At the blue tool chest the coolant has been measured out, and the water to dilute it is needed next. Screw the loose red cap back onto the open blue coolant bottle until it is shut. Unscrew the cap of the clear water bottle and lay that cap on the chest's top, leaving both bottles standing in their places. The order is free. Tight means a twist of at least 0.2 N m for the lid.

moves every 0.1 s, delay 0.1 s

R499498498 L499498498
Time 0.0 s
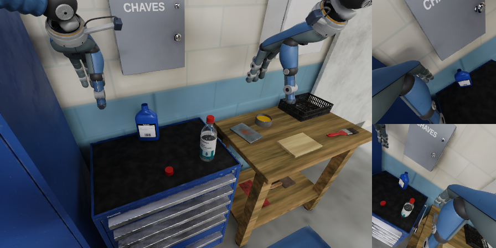C535 R575566401500600500461500592154t526483696i537667699m507668700r478668694e530451301 L425572402501600500539500408154t526517696i537333699m507332700r478331694e389477274

hold
Ri501500500m501500500r500484502
Ri503500500m502500500r500434490 L500499498
Ri504500500m503500500r502407454
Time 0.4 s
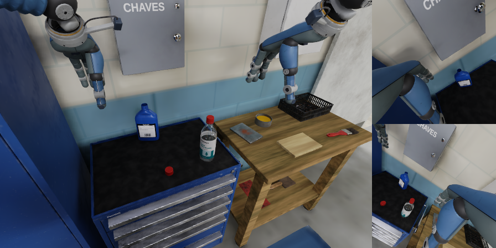C535 R575566401500600500461500592154t526483696i537667699m507668700r478664694e530451301 L425572403501600500539499408154t526517696i537333699m507332700r478331694e390477274

Rm503500500r504424417
R500498498r504467429
hold
Rr500500490
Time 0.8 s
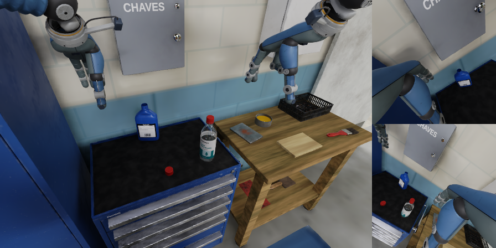C535 R575566401500600500461500592154t526482696i541667699m511668700r482565612e529451301 L425572403501600500539499408154t526517696i537333699m507332700r478331694e390477274

hold
hold
Li502500500m501500500r500517502
Li503500500m502500500r500566490
Li504500500m503500500r502592454
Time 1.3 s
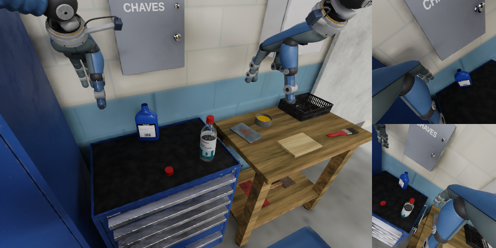C535 R575566401500600500461500592154t526482696i541667699m511668700r481564607e530451301 L425572403501600500539500408154t526517696i538333699m507332700r478336694e390477274

Lm503500500r504576417
Lr504533429
hold
Lr500500490
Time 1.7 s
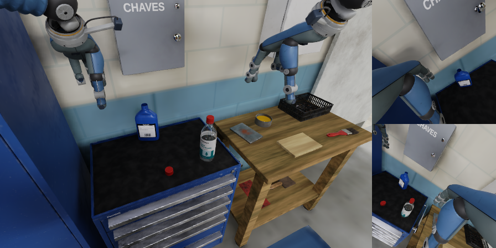C535 R575566401500600500461500592154t526482696i541667699m511668700r481564607e530451301 L425572403501600500539499408154t526517696i541333699m511332700r481435627e390477274

hold
hold
R499497498e499507505 L499498497e501509506
Re498510503 Le501512505
Re497514501 Le502516504
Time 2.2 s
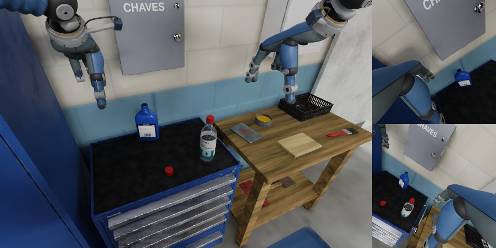C535 R575566401500600500461500592154t526482696i541667699m511668700r481564607e530451301 L425572403501600500539500408154t526518696i541333699m511332700r481436607e390477274

Re497518501 L499497498e503518504
Re497521500 Le503521503
Re497523499 Le503523503
Re497525499 Le504525503
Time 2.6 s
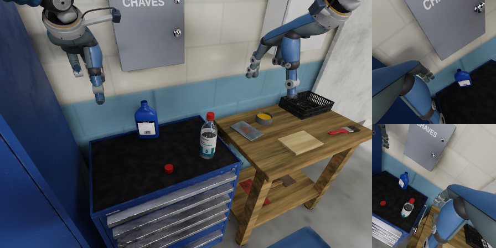C535 R575560401500600500461500592154t526482696i541667699m511668700r481564607e529450299 L425566403501600500539500408154t526518696i541333699m511332700r481436607e390476273

Re497526499 Le504525503
Re497526499 Le504526503
Re498526499 Le504526503
Re498525500 Le505525504
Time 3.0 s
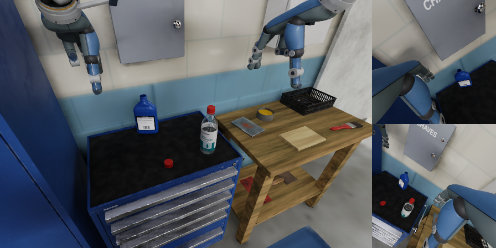C535 R575552401500600500461500592154t526482696i541667699m511668700r481564607e528449296 L425558403501600500539500408154t526518696i541333699m511332700r481436607e390474271

R499498498e499523501 L499499498e505523504
Re499520502 L500499498e505521505
Re500517503 Le504519505
R500499498
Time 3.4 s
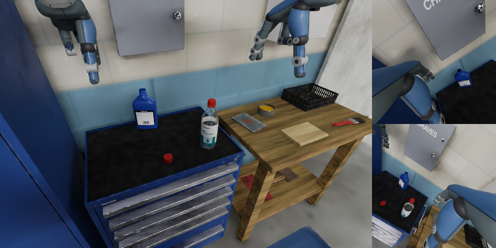C535 R575544401500600500461500592154t526482696i541667699m511668700r481564607e527448294 L425550403501600500539500408154t526518696i541333699m511332700r481436607e391472270

Re500510506 Le503512506
hold
hold
hold
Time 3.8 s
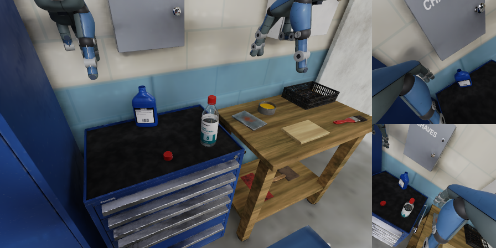C535 R575541401500600500461500592154t526482696i541667699m511668700r481564607e527448293 L425547403501600500539500408154t526518696i541333699m511332700r481436607e392471270

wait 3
R499499499
R498500500501499500500
R497502503502498499500
R495503505502497499500
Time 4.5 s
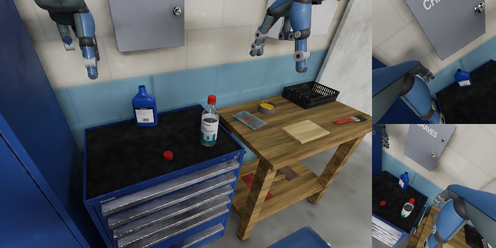C535 R574541402500600500460500592154t526482696i541667699m511668700r481564607e527448294 L425547403501600500539500408154t526518696i541333699m511332700r481436607e392471270

R494505508503495498500
R492506510503494498500e507502511
R491508512504493498500e509501511
R489509514505493498500e510501511
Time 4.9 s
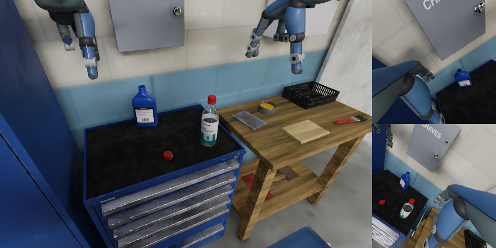C535 R573543405502600503455498589154t526482696i541667699m511668700r481564607e528448295 L425547403501600500539500408154t526518696i541333699m511332700r481436607e392471270

R487511516506492498500e510502512
R485512518507491497500e511502513
R483513520508490497500e512502515
R481514522508490497500e513502515
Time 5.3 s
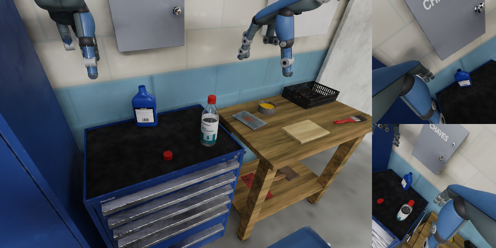C535 R569547411504600509447495585154t526482696i541667699m511668700r481564607e532448297 L425546403500600500539500408154t526518696i541333699m511332700r481436607e392471270

R479515523509489497500e514502516
R477515524510489497500e515502516
R475514524511488496500e516502516
R472514525511488496500e518503516
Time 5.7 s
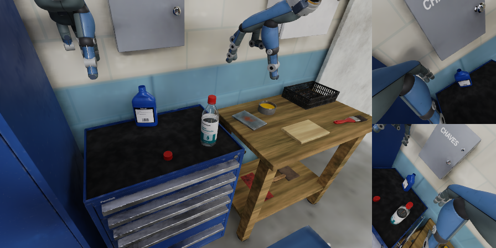C535 R561554422507598520435489575154t526482696i541667699m511668700r481564607e536448300 L425547403500600500539500408154t526518696i541333699m511332700r481436607e392471270

R469513525511488496500e519503517
R467513525512489496500e520504518
R465512524513489496500e521503518
R463511523513489496500e523504518
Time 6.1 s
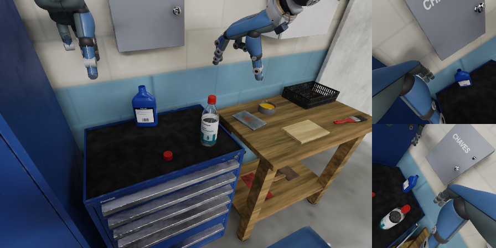C535 R551559432509594533424485563154t526482696i541667699m511668700r481564607e542448303 L425547403500600500539500408154t526518696i541333699m511332700r481436607e392471270

R461508522513489496500e524505519
R459506520513489496500e525506519
R458504518513489496500e526506519
R457502516512490496500e527507519
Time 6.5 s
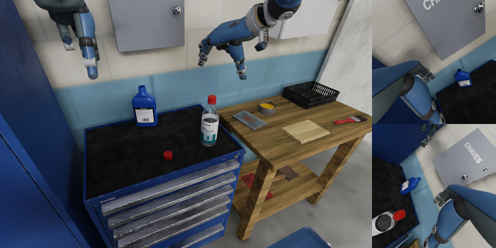C535 R538563441509588547416482551154t526482696i541667699m511668700r481564607e549448307 L425547403500600500539500408154t526518696i541333699m511332700r481436607e392471270

R456499514512490496500e527507520
R454496511511490495500e527508520
R454494508511491495500e528509520
R454494506509493494500e529511521
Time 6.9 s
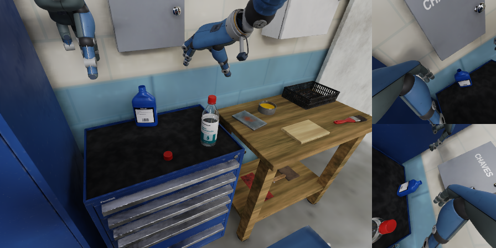C535 R523563448509581558409483538154t526482696i541667699m511668700r481564607e557449310 L425547403500600500539500408154t526518696i541333699m511332700r481436607e392471270

R460496504506496494500e529513523
R470499502501500494500e526515524
R483503500497505495500e523516524
R493506498494508495500e521517524
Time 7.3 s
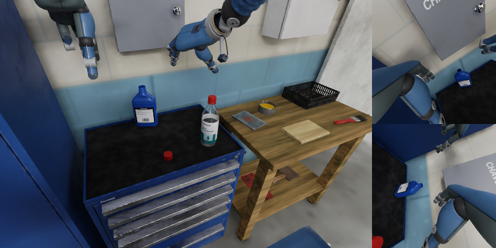C535 R510563450515577562407489536154t526482696i541667699m511668700r481564607e566450315 L426547403500600500539500408154t526518696i541333699m511332700r481436607e392471270

R498507495492510496500e521518525
R501505493492510496500e520518524
R503503490492511496500e519518523
R504500488491510495500e518518523
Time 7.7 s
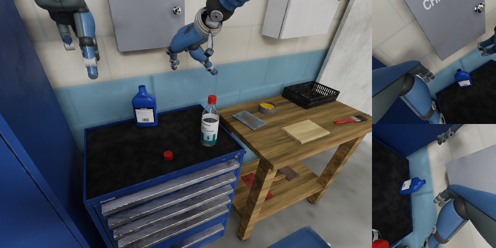C535 R510566449526580553411498546154t526482696i541667699m511668700r481564607e571454319 L426547402500600500539500408154t526518696i541333699m511332700r481436607e392471269

R505499485490510495500e517519523
R507496483490510496500e518520523
R509496480489509496500e521522523
R513495479488507497500e527525524
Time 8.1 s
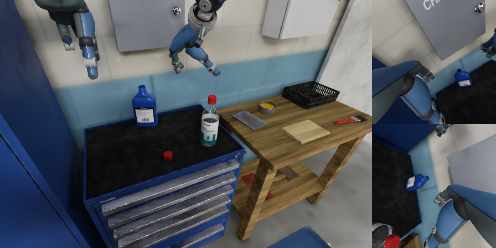C535 R514566444539584537420511558154t526482696i541667699m511668700r481564607e578457324 L426547402500600500539500408154t526518696i541333699m511332700r481436607e392471269

R514496479486503500500e533528525
R515496482487500502500e536530524
R516497484487497504500e537532522
R516497486488495505500e535532520
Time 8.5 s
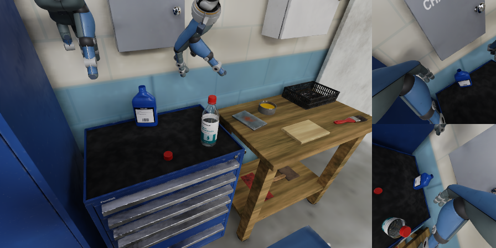C535 R518565437541588524422520559154t526482696i541667699m511668700r481564607e590464329 L426547402501600500539500408154t526518696i541333699m511332700r481436607e392471269

R516496487489494506500e534532518
R515494487490494507500e532531516
R516494487491494507500e530531514
R517493488491494507500e527530512
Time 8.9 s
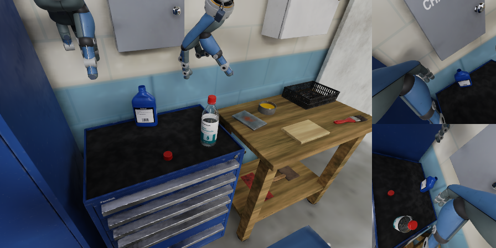C535 R524565432533593514416522550154t526482696i541667699m511668700r481564607e604473332 L425547402500600500539500408154t526518696i541333699m511332700r481436607e392471269

R518492488492494507500e525530511
R518492489493494507500e523529510
R518492489493494507500e521527508
R518492489494494507500e519526508
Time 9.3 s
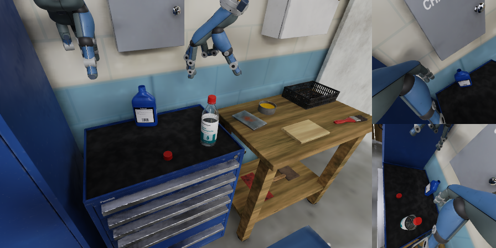C535 R529562428524597508411518541154t526482696i541667699m511668700r481564607e616482333 L425547402501600500539500408154t526518696i541333699m511332700r481436607e391471269

R518491490495494507500e517524506
R518491490495494506500e515523506
R518491491496494506500e513522505
R516491491496494506500e511520505
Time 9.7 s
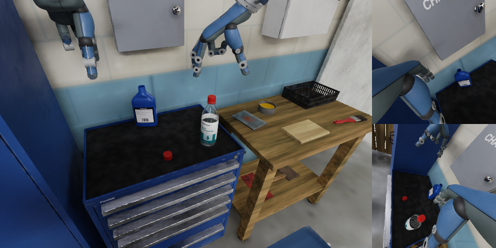C535 R536560424515599504406513533154t526482696i541667699m511668700r481564607e626490333 L425547402501600500539500408154t526518696i541333699m511332700r481436607e391471269

R516492492497495506500e510518504
R515492492497495505500e508516503
R514492493498496505500e507514503
R513493493498496504500e504513504
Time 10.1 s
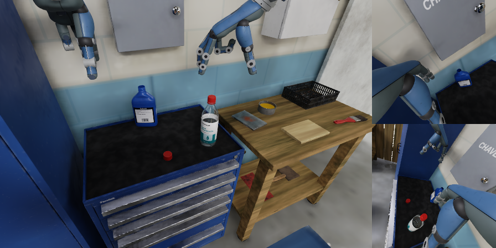C535 R541558422507600502404506526154t526482696i541667699m511668700r481564607e633497332 L425547402501600500539500408154t526518696i541333699m511332700r481436607e391471269

R511493494499497504500e503511504
R510494494499497503500e502510504
R508495494499498503500
R506495495
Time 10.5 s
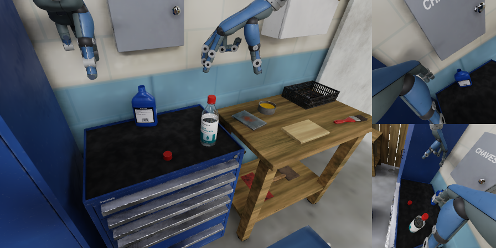C535 R545556420502600501402502522154t526482696i541667699m511668700r481564607e637501331 L425547402501600500539500408154t526518696i541333699m511332700r481436607e391471269

R505496496499499501500
R503497496
hold
hold
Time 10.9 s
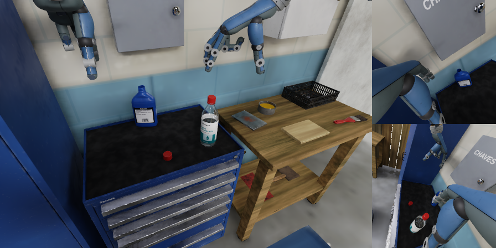C535 R546555419500600500402500521154t526482696i541667699m511668700r481564607e639503330 L425547402501600500539500408154t526518696i541333699m511332700r481436607e391471269

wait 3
R499497497
R499496496
hold
hold
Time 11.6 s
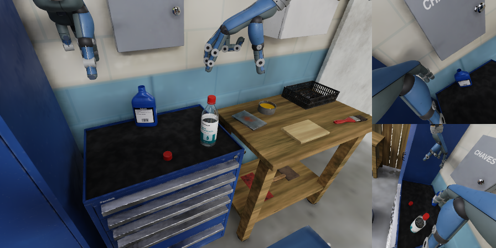C535 R546555419500600500402500521154t526482696i541667699m511668700r481564607e639503330 L425547402501600500539500408154t526518696i541333699m511332700r481436607e391471269

hold
R497498497t500501500i500498501m500499500 L499500498t500499500i500501501m500501500
R486498493500502500500t500509502i500487501m500491500 L499505498503497498500t500495501i500508501m500505500
R472498489500504500500t500514502i500485501m500488500 L498513499507494495500t500493502i500508501
R456498483500506500500t500514502i501489500m500488500 L497521500511491492500t500493502m500505500
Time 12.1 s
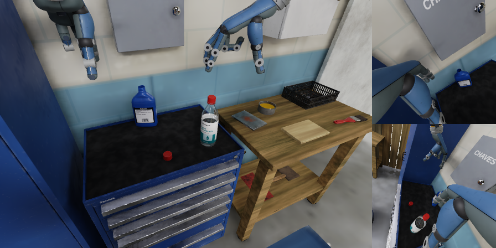C535 R545555419500600500402500521153t526484697i541662700m511665700r481564607e638503330 L425547403501600500540500408154t526517696i541336700m511334700r481436607e390471269

R445497479501508500500t500508500i501490499m500488500e482485507 L496527501513489491500t500498501i500499500m500501500
R438497476501509500500i500489500m500488500e479482507 L497530501515488490500t500494502i500502501m500504501r500499497
R437497476501509501500i500489500m500488500e475480508 L498531502515487489500t500501500i500501500m500501500r500500499
R438498476501509501500t500504498i500487500m500488500e471477508 L500531502515487489500t500497501i500504501m500504500r500500498
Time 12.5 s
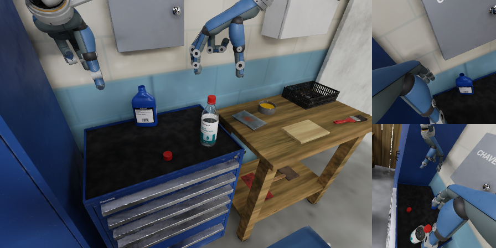C535 R528555413501600499405501530120t527500700i542644700m511648700r481564607e634497331 L425556405510598516552508415144t527509699i541341700m511339700r481435606e387470266

R438498477501509501500t500511500i500488500m500488500 L500532502515487489500t500502499i500499500m500501500r500500502
R437501476501510502500t500512500i500488500m500488500 L500533502514487489500t500497501i500501500m500502500r500500499
R437505477501510502500t500512500i500488500m500488500 L499533501514487489500t500492502i500503500m500504500r500500496
R440516477501511502500t500511500i500495500m500488500e459474506 L499532501514487489500t500487503i500506501m500506500
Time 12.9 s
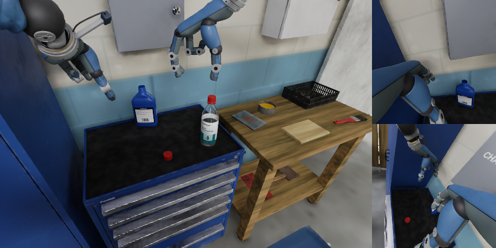C535 R510555407502600500408502540100t527506698i542630700m511634700r481564607e624486332 L425566407517593533564515425142t527509699i541342701m511341700r481435606e387470265

R445526479501510502500t500511500i500495500m500495500e458478508 L500532501515487489500t500491502i500504501r500500495
R456540482501507502500t500511500i500496500m500495500e462488511 L501532502515487489500t500510498i500495499m500496500r500500505
R467550486t500511500e467497515 L502533502515488489500t500512497m500494500
R480559491t500501500r500500499e473507518 L502534503515488489500t500510497
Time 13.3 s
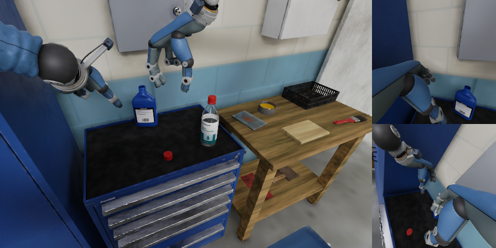C535 R488564399501600500415501552073t527522698i542620700m511622700r481564607e610476333 L426579409522581554579518441128t527500701i541346701m511346700r482435601e385477272

R489562494t500508499i500495499m500494499r500501496e478512520 L502535504515487489500
R495564496t499500500i500499500m500499500r500500499e479515520 L502536504515487488500
R498564497t500508499i500498499m500497499r500500499e478515520 L501536504515487488500
R499565497t500501500i500503500m500503500r500500502e474514520 L501536503515487488500
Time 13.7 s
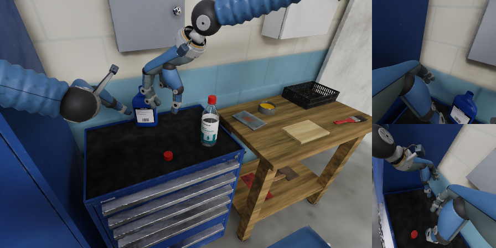C535 R483582397501600500415501553061t527529698i542616699m511617699r481565604e603477337 L426589411522569569588517455143t527509698i541341700m511341700r481435607e383492281

R499564497r500500502e469513520 L501535503515487489500
R500559497e466511518 L501535503515487489500
R500552498 L502534503515488489500
R500541497 L502532503514489490500
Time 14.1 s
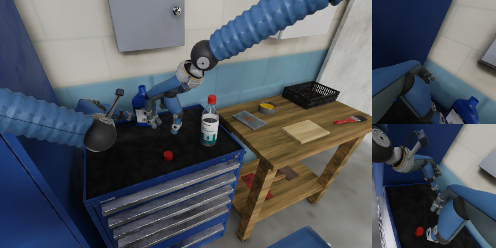C535 R482605397500600500415500553061t527531698i542618699m511619699r481565606e593480342 L427601414518552584595511472143t527510698i541341700m511341700r481435607e385511291

R500531497 L502528502512490491500
R500517497 L501522502510491493500
R500507497 L501516500507493494500
L500508500
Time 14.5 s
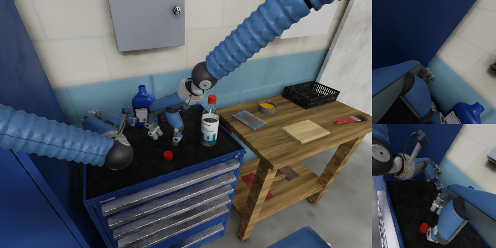C535 R482620397499600499415500552062t527531698i542619699m511619699r481565607e581478343 L427612416510535593599502488143t527510698i541341700m511341700r481435607e390528298

R499500497500500499500
R499500496
hold
hold
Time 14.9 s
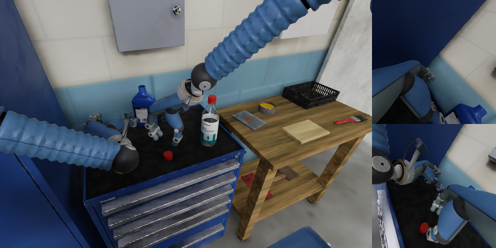C535 R482620397500600500415500552062t527531698i542619699m511619699r481565607e581478343 L427614417508531595600500492143t527510698i541341700m511341700r481435607e391532300

hold
hold
R499500497 L500498497
R499501497 L499497496
hold
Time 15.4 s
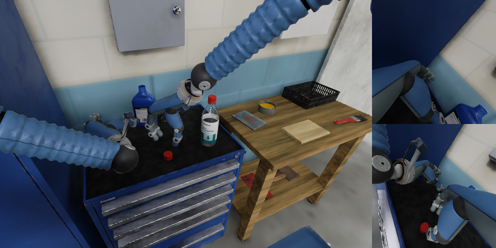C535 R482620397500600499415500552062t527531698i542619699m511619699r481565607e581478343 L427614417508531595600500492143t527510698i541341700m511341700r481435607e391532299

hold
hold
R499511496t500501500m500499500e495514511
R499523496t500504500i500496500m500496500e497524517
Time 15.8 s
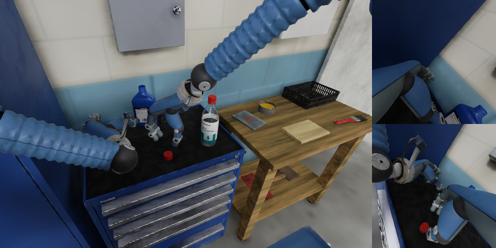C535 R482621397500600499415500552062t527531698i542619699m511619699r481565607e581478343 L427614416508531595600500492143t527510698i541341700m511341700r481435607e391531299

R500536496e509543527
R500540498t500504500m500496500e519555530
R501537498t500501500i500501500m501500500r500500499e518553527
R500531499t500508499i500497500m500497499r500500496e512545521
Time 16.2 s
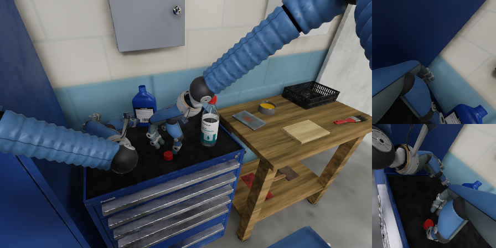C535 R482631397501600499415501552054t527535698i542615699m511615699r481565607e585489350 L427614416508531595600500492143t527510698i541341700m511341700r481435607e391531299

R499524498t500501500i500500501m500499500r500500499e506535516 L499497498501500500500
R499520497501500501500t500506499i500497500m500496500r500500498e502528512
R500512497t500499501i499500500m500501501r500500502e499519508 L499498498
Rt500497501i500499500m500501501r500500502e497509504
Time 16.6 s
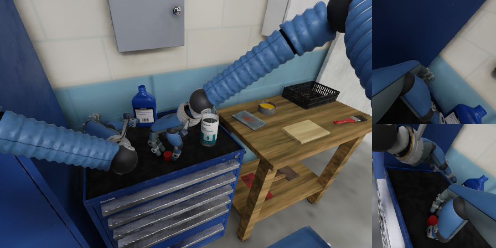C535 R482642397501600499415501553047t527540697i542613700m511612699r481565604e589502355 L427614416508531595600500492143t527510698i541341700m511341700r481435607e391531299

hold
R500501497
Rt499496500
Rt499502500i500496500m500495500
Rt500510500i500488500m500488500
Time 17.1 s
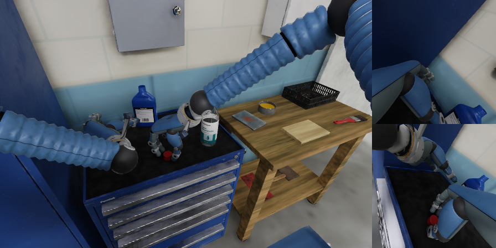C535 R482643397500600500415500553049t527538698i542612700m511613700r481565606e590504356 L427614416508531595600500492143t527510698i541341700m511341700r481435607e391531299

R501501497i500488500m500488500
Rt500512500i500487500m500487500
Rt500499500i500495500m500499500
Rt500501499i500499500m500498499
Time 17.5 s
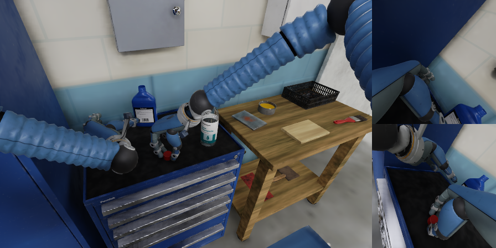C535 R482642397500600500415500552031t526543699i542599700m511602701r481565606e590503356 L427614417508531595600500492143t527510698i541341700m511341700r481435607e391532300

Rt501510497i499498498m500495497r500500498
Rt501519496i499494498m500491497r500500495
R500499498t502525494i499491497m499489496
R500488498t502523494r500500495
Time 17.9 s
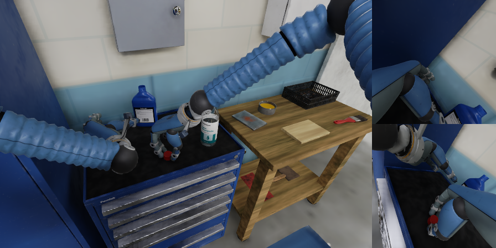C535 R482643397500600499415501553030t527544698i541598699m511601700r481565604e590503356 L427614416508531595600500492143t527510698i541341700m511341700r481435607e391532299

R499476498i498491497r500500495
R499470497500499500500m500488495r500501495
R499474496500498500500r500501496e468461487
R500480496500497499500r500501496
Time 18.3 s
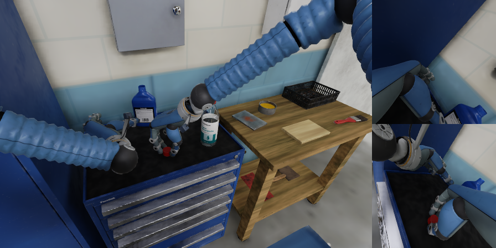C535 R482636397500600500415500552028t527546698i541598699m511601700r481565597e590498353 L427614416508531595600500492143t527510698i541341700m511341700r481435607e391531299

R499484495500497499500r500501496
R499484496500497499500
R500483497m499488496r500502497
R500480499501498499500
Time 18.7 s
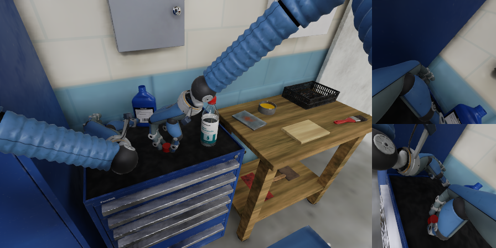C535 R482630396499600499412500548028t527546698i541598699m511601700r481567592e580485348 L427614416508531595600500492143t527510698i541341700m511341700r481435607e391532299

R500470498501496499500
R500458496501493499500
R501446496500491498500
R501438496499491498500e439468452
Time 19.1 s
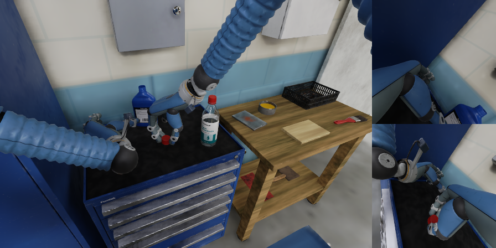C535 R482621397498600501410498544028t527546698i541598699m510601700r481568590e559469336 L427614416508531595600500492143t527510698i541341700m511341700r481435607e391532299

R500435497499490497500e451475457
R499434499499489497500
R497435503500488498500
R494436508499487498500t500521494r500501499e475496484
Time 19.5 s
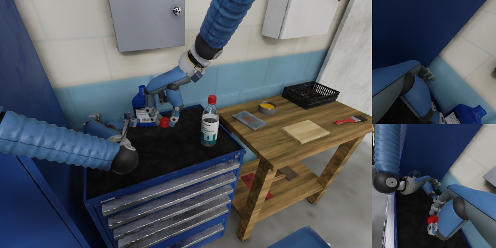C535 R482596397499600501405498531028t527546698i541598699m510601700r481568590e546456319 L427614417508531595600500492143t527510698i541341700m511341700r481435607e391532300

R488439515499486498500e479505498 L504499503
R482443524499485498500 L512500512
R476454534499485499500 L523500524
R471467543500485499500 L531500533
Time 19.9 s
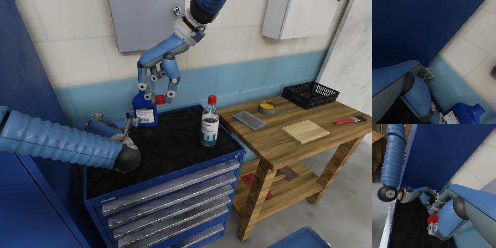C535 R478575404500600500401500514028t526546697i541598699m510601700r481569590e540454314 L429614419508531595600500492143t527510698i541341700m511341700r481435607e393532301

R469482547500487500500e480552553 L534500536
R469492546500489500500e483559556 L531499532
R470498542500491501500e485564556 L527499525
R473500537501492501500e486565551 L520497518
